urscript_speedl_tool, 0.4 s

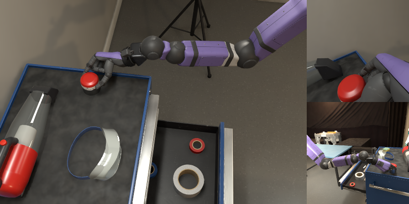R -207 841 620, -58 56 -59, -72 -1 69, 31, tips 18 11 123, 16 80 123, 7 32 70, -8 28 65, -16 31 57. Camera 1848, 0 85 53, 100 0 0

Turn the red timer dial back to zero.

speedl(in_tool([0.000, 0.006, 0.004, 0.55, 0.01, -0.38]), a=5)
rq_move(212)
set_thumb([0.000, 0.000, 0.000])
set_index([0.000, 0.000, 0.000])
set_middle([0.000, 0.000, 0.000])
set_ring([0.000, 0.000, 0.000])
set_little([0.000, 0.000, 0.000])
